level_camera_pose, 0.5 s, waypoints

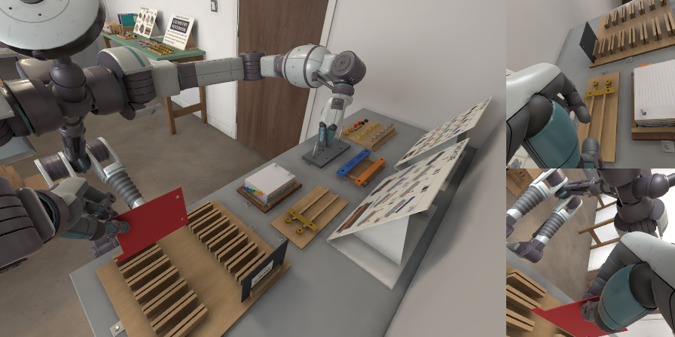R -234 378 296, 39 85 36, -57 -9 82, 0, tips 21 49 152, 25 65 154, 9 56 79. L 255 423 676, 0 100 0, 30 0 95, 12, tips 24 -35 133, 26 -81 135, 8 -54 93. Base. Camera 584, 4 62 79, 100 -6 0
R442595324539585536443491582000t500500500i500500500m500500500 L564606419500600500530500595012t500500500i500500500m500500500 B500500500

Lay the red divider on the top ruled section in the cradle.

R465597356568573504446546570000t502516494i503484494 Lm500499499
